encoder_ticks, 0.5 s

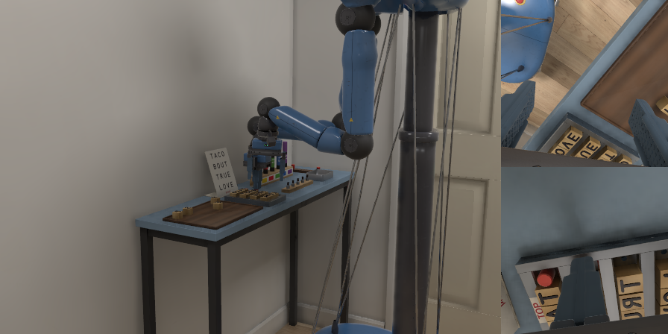R joints -14 4 92 0 -96 -60, 448 -124 43, 0 0 -100, -96 28 0, 0. L joints -19 -9 121 0 -110 -61, 362 118 131, 5 -2 -100, 98 17 5, 94. Torso joints 765. Base. Camera -67 2035 531, 24 -95 -18, -97 -24 0
1890,2092,3093,2049,959,1369,0,1832,1950,3428,2047,798,1351,94,765,0,0,2048

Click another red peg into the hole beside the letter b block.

1890,2092,3094,2049,955,1369,0,1833,1952,3428,2047,795,1351,94,764,0,0,2048
